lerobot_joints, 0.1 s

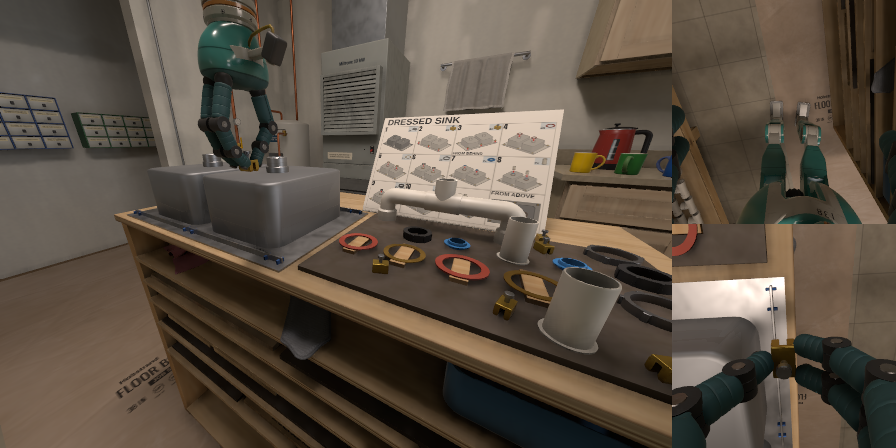R joints 113 67 -91 94 -71 84 125, 501 -223 178, 0 1 -100, -23 97 1, 13, tips 0 -15 145, 12 14 146, -12 14 146. L joints 122 46 -66 77 -69 110 -26, 468 71 349, 0 0 -100, 0 -100 0, 126, tips 0 75 145, 12 -74 147, -12 -74 147. Torso joints 468. Base. Head -46 20. Camera 172 -67 198, 65 -67 -34, -72 -70 0
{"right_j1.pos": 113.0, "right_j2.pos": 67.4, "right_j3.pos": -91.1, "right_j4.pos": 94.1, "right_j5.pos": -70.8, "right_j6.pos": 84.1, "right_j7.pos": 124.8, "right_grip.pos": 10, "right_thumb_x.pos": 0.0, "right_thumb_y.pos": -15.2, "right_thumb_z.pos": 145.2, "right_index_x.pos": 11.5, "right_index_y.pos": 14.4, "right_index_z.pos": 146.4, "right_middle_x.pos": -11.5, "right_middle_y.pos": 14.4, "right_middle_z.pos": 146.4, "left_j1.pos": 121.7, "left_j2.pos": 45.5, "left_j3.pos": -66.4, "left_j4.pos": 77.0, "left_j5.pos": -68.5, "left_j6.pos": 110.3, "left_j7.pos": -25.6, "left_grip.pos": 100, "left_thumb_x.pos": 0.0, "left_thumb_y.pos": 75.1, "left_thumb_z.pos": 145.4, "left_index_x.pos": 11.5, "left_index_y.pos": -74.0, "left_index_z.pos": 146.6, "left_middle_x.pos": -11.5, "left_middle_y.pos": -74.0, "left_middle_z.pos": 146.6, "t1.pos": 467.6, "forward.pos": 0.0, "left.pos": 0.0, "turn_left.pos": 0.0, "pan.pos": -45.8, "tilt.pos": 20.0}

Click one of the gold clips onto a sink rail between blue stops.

{"right_j1.pos": 112.1, "right_j2.pos": 68.6, "right_j3.pos": -91.4, "right_j4.pos": 95.7, "right_j5.pos": -71.5, "right_j6.pos": 83.1, "right_j7.pos": 124.8, "right_grip.pos": 0, "right_thumb_x.pos": 0.0, "right_thumb_y.pos": -10.2, "right_thumb_z.pos": 143.3, "right_index_x.pos": 11.5, "right_index_y.pos": 11.0, "right_index_z.pos": 145.4, "right_middle_x.pos": -11.5, "right_middle_y.pos": 11.0, "right_middle_z.pos": 145.4, "left_j1.pos": 121.7, "left_j2.pos": 45.5, "left_j3.pos": -66.4, "left_j4.pos": 77.1, "left_j5.pos": -68.5, "left_j6.pos": 110.3, "left_j7.pos": -25.6, "left_grip.pos": 100, "left_thumb_x.pos": 0.0, "left_thumb_y.pos": 75.1, "left_thumb_z.pos": 145.4, "left_index_x.pos": 11.5, "left_index_y.pos": -74.0, "left_index_z.pos": 146.6, "left_middle_x.pos": -11.5, "left_middle_y.pos": -74.0, "left_middle_z.pos": 146.6, "t1.pos": 467.6, "forward.pos": 0.0, "left.pos": 0.2, "turn_left.pos": 0.0, "pan.pos": -45.8, "tilt.pos": 20.0}
